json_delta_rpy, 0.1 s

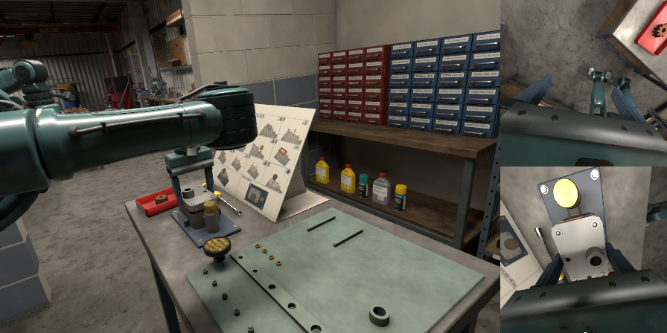R 478 -84 71, 0 0 -100, -93 38 0, 76. L 337 319 213, 0 0 -100, 0 -100 0, 110. Base. Camera 11 -631 376, 75 57 -33, 58 -81 -10

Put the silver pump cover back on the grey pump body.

{"right": {"position": {"x": -0.1, "y": 0.0, "z": -2.4}, "grip": 0.60}}
